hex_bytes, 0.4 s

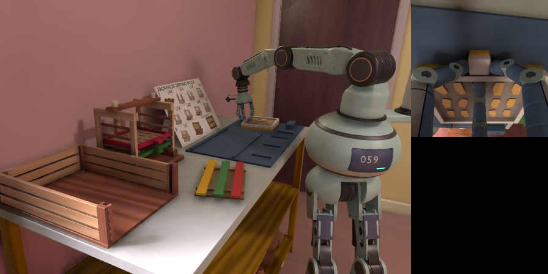R 228 415 1696, 14 99 -6, 78 -8 62, 27, tips 0 -23 147, 19 12 146, -16 9 146. Base. Camera 1253, 0 30 96, 100 -2 0

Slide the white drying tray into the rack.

7FB8027D8800800800F4A8008ED7586FE76270890776970C800800800
